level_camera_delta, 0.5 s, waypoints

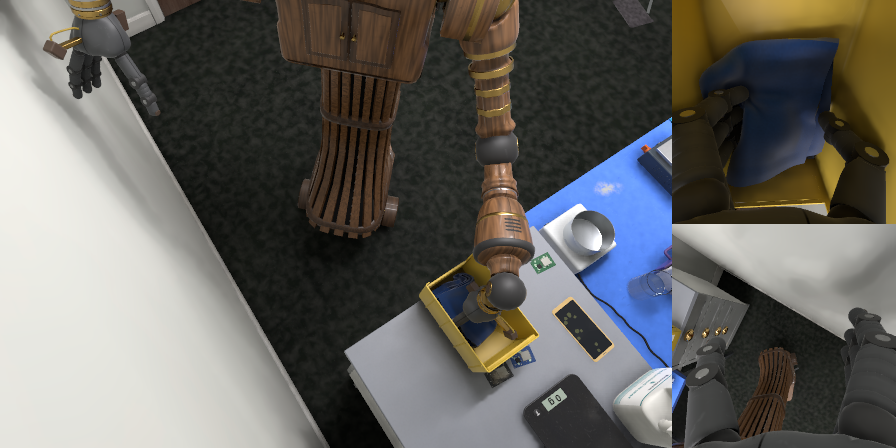R -390 698 495, -7 91 -42, -91 11 39, 126, tips 0 -75 145, 23 74 147, 0 74 147, -23 74 147. L 332 1146 174, -6 100 -4, -84 -7 -54, 78, tips 0 47 145, 23 -45 147, 0 -48 147, -23 -47 147. Camera 1180, 0 94 34, 100 0 0

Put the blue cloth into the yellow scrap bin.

R500500499i500500500m500500500r500500500 L500475500500499501511t500509499i500480498m500498500r500492500
